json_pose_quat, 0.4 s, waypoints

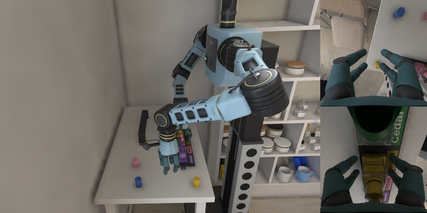R 254 7 27, 0 1 -100, -100 4 0, 69, tips 18 -43 131, 19 42 131, -19 43 131, -19 -43 131. L 341 360 166, 0 0 -100, 20 -98 0, 30, tips 19 23 131, 19 -23 131, -19 -22 131, -19 22 131. Base. Camera 373 977 741, -1 -89 -46, -100 4 -4
{"right": {"position": [0.254, 0.007, 0.027], "rotation": [0.003, -0.692, 0.722, 0.004], "gripper": 0.069, "thumb": [0.018, -0.043, 0.131], "index": [0.019, 0.042, 0.131], "middle": [-0.019, 0.043, 0.131], "ring": [-0.019, -0.043, 0.131]}, "left": {"position": [0.341, 0.360, 0.166], "rotation": [0.001, 0.995, 0.100, 0.000], "gripper": 0.030, "thumb": [0.019, 0.023, 0.131], "index": [0.019, -0.023, 0.131], "middle": [-0.019, -0.022, 0.131], "ring": [-0.019, 0.022, 0.131]}, "base": [0.000, 0.000, 0.000]}

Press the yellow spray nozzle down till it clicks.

{"right": {"position": [0.254, 0.008, 0.032], "rotation": [-0.002, -0.691, 0.723, 0.001], "thumb": [0.018, -0.042, 0.131], "index": [0.019, 0.043, 0.131]}, "left": {"position": [0.343, 0.361, 0.165], "rotation": [0.001, 0.995, 0.099, -0.001], "thumb": [0.019, 0.022, 0.131], "middle": [-0.019, -0.023, 0.131], "ring": [-0.019, 0.023, 0.131]}}
